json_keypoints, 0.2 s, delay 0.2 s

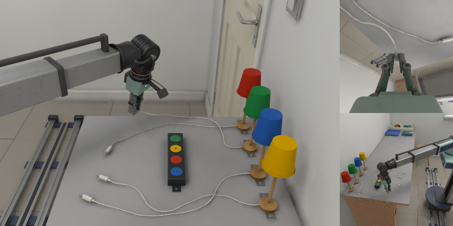R 658 601 76, -19 11 -98, -51 -86 0, 13. Camera 779 -328 692, 0 83 -56, 100 1 1
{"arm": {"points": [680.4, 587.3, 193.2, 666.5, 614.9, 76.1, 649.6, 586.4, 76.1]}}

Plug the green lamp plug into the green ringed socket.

{"arm": {"points": [691.0, 575.5, 227.9, 711.4, 576.2, 109.3, 702.7, 558.2, 109.4]}}
